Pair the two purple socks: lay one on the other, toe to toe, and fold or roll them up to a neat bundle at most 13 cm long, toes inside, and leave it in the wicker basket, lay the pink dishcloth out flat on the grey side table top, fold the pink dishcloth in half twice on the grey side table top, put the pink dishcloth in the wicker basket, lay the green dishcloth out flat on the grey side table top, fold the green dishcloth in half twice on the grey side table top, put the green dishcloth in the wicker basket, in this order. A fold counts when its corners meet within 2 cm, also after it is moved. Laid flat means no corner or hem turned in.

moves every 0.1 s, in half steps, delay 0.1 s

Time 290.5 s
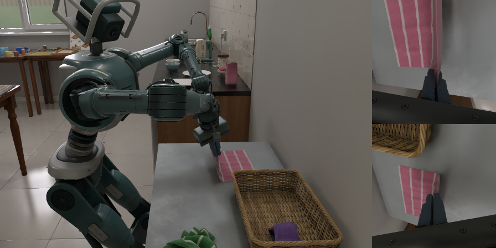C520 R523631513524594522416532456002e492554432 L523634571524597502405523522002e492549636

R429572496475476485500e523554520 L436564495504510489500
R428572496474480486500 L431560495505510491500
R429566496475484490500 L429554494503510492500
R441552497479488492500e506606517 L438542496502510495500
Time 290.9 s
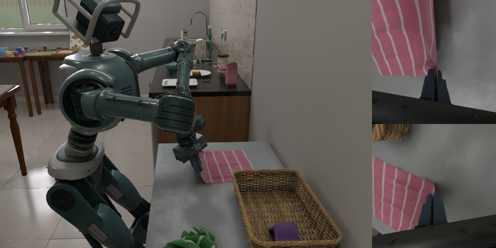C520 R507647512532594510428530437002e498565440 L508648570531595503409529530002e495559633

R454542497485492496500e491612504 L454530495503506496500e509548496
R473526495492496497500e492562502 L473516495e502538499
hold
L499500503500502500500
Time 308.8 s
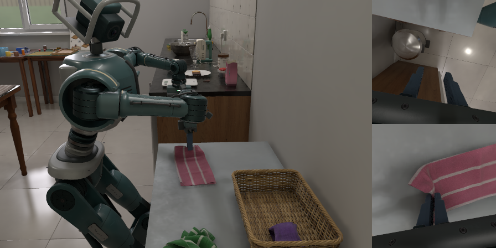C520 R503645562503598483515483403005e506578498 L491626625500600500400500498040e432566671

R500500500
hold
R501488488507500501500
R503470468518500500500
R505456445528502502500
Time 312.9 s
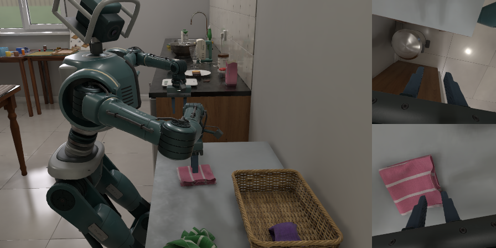C520 R506640513501600500511500401028e497578439 L491626625500600500400500498040e432566671

hold
hold
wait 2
R489522496500500500484
R481542491
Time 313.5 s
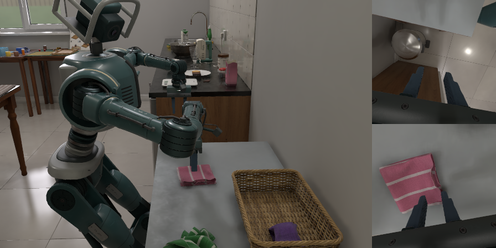C520 R506641513500600500511500401028e496578439 L491626625500600500400500498040e432566671

R481556491
R487556495e495520498
R483546497e496518500
R479532497
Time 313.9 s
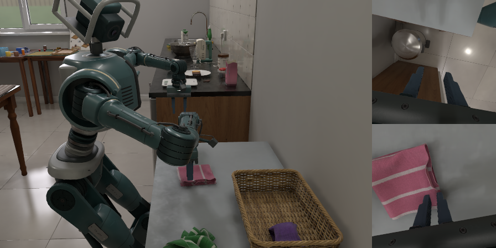C520 R502652511500600500511500401012e495583438 L491626625500600500400500498040e432566671

R484516499
R494500501
R497480499
R502458499501500502524
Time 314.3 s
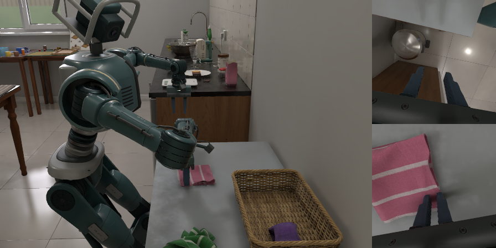C520 R499654511500600500511500401012e494584437 L491626625500600500400500498040e432566671

R518446500507500501500
R532446503513498500500
R533452500514498502500
R525464502512498501500
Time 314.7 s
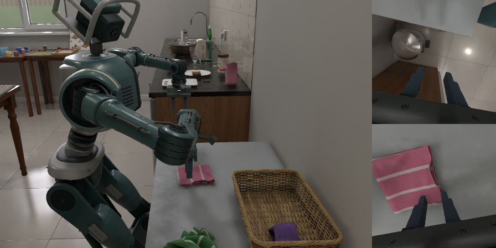C520 R503644511500600505511505401033e493580434 L491626625500600500400500498040e432566671

R516480501
hold
hold
hold
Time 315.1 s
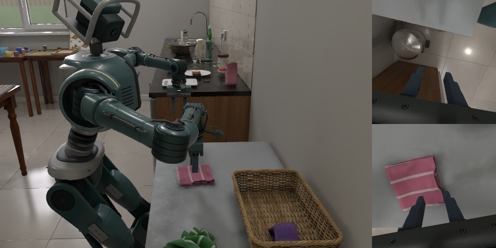C520 R506639512499599510512510401036e492578432 L491626625500600500400500498040e432566671

hold
R497522499
R495546498
R495558498501502502500e496522500
R497560499e496522502
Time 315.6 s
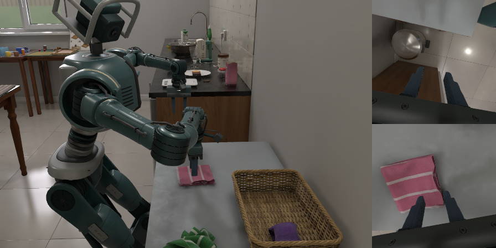C520 R505646511499599510512510401036e492581433 L491626625500600500400500498040e432566671

R500554500e497522504
R500540500
R498522501
hold
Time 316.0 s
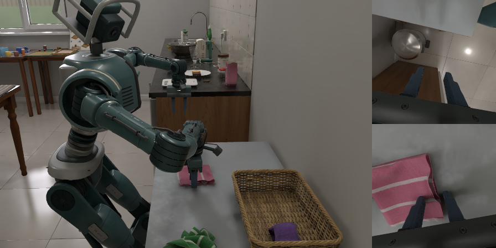C520 R505655511499599510511510401036e491585434 L491626625500600500400500498040e432566671

R500508500502500499500
hold
hold
R500508504504500500492
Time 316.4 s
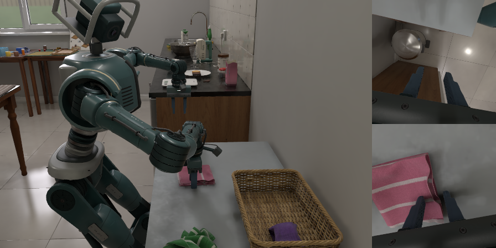C520 R505655511499599510511510401036e491585433 L491626625500600500400500498040e432566671

R499508507507500501484
R499508512510500502500
R498508519512500501485
R497508521512500501500
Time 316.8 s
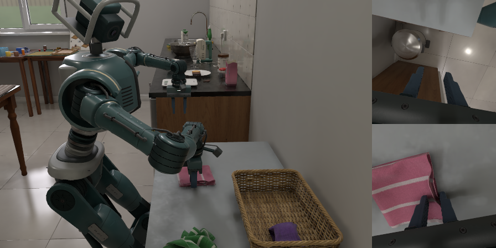C520 R505655511498599513511513401018e491585433 L491626625500600500400500498040e432566671

R497508517509498500493
R497508512504500500493
R498506510
R497504508503500501495
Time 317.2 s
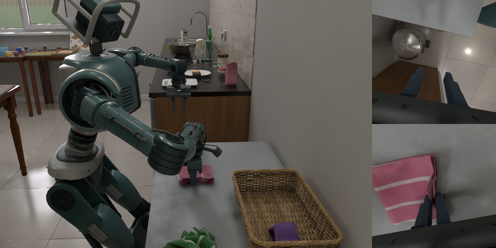C520 R505655514498599516511516402009e491586433 L491626625500600500400500498040e432566671

R498502505503500501495
R499500503
R499496503500500500500
R498478510
